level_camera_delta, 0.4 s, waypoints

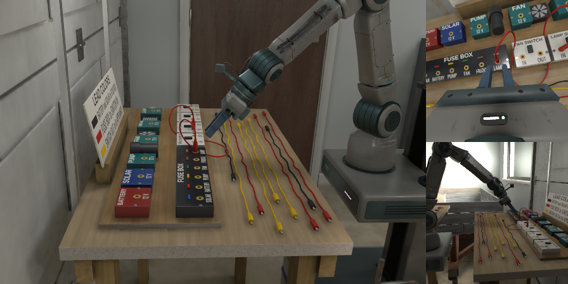R 5 385 1076, -62 79 -6, 2 8 100, 22. Base. Camera 1266, 1 36 93, 100 -3 0

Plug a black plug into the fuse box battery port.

R518463497469528465500 B500500500
